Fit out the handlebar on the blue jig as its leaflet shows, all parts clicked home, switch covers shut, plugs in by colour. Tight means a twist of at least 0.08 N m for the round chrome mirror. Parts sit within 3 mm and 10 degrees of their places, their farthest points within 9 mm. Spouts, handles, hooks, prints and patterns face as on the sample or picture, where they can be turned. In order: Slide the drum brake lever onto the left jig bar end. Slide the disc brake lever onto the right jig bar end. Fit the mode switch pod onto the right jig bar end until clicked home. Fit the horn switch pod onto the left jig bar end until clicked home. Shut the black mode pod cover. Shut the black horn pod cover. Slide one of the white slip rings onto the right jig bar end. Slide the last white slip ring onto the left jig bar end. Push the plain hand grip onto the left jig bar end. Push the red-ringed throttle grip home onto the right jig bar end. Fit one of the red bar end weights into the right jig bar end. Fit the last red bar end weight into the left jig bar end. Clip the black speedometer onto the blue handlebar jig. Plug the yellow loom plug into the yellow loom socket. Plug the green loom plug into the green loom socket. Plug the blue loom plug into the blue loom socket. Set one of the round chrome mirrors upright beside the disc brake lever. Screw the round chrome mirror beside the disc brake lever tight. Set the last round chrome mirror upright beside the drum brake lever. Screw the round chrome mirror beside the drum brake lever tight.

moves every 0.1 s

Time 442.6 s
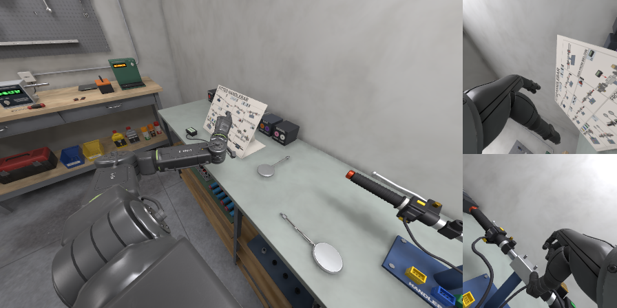C539 R628582258531577556538436566032t512509591i513569591m505536562r492534555l482532550e595546147 L493590408478539589453576455081t512510603i520412605m505411605r491466556l482467550e420583331 E543540

B512542510
B515550513
B516555514
B517560515
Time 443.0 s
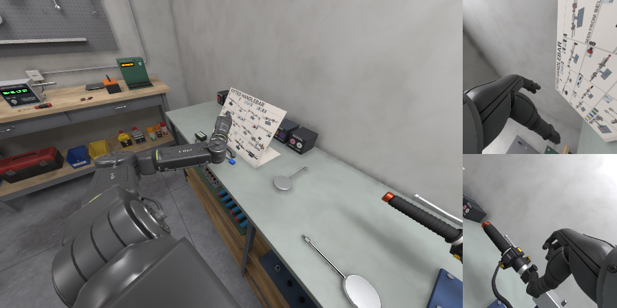C539 R628581257531577556538436567032t512509591i513569591m505536562r492534555l482532550e596546145 L493591408478540589454576455081t512510603i520412605m505411605r491466556l482467550e421582329 E543540

B518564516
B519566517
B519566517
B519565517
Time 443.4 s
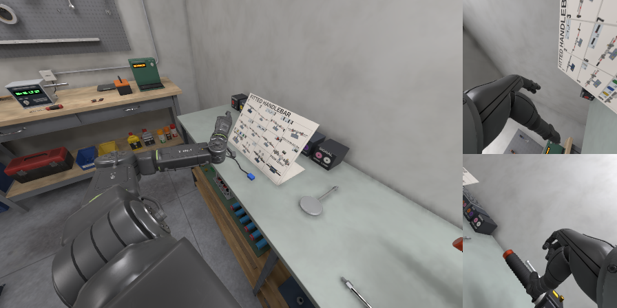C540 R628581257531577556538436567032t512509591i513569591m505536562r492534555l482532550e596546144 L493591407479540589454576455081t512510603i520412605m505411605r491466556l482467550e421582328 E543540

B518563516
B517559515
B515553513
B513546512
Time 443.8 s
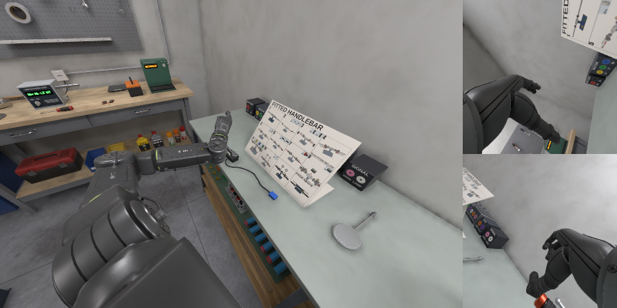C540 R628581257532577555538436567032t512509591i513569591m505536562r492534555l482532550e596545144 L493591407479540589454576455081t512510603i520412605m505411605r491466556l482467550e422582328 E543540

B511538510
B509529507
B506519504
B503509502
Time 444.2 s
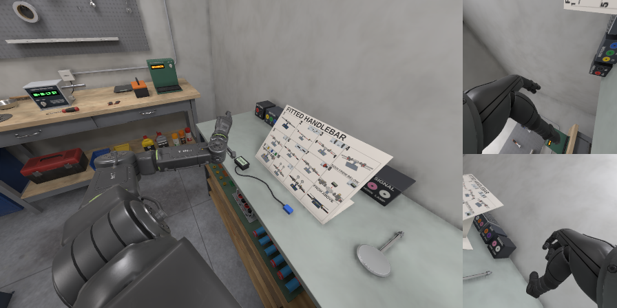C540 R628581257532577555538436567032t512509591i513569591m505536562r492534555l482532550e596545143 L494591407479540589454576455081t512510603i520412605m505411605r491466556l482467550e422582327 E543540

hold
hold
hold
hold
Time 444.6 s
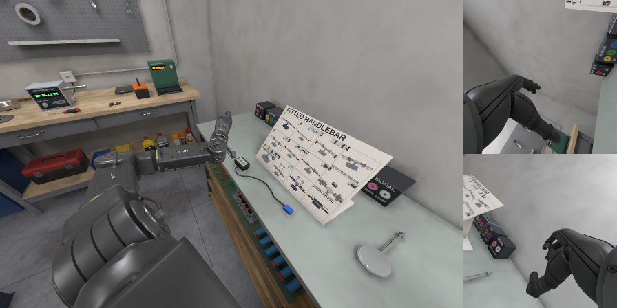C539 R628581257531577556538436567032t512509591i513569591m505536562r492534555l482532550e596546145 L493590408479540589454576455081t512510603i520412605m505411605r491466556l482467550e421582329 E543540

hold
hold
hold
hold
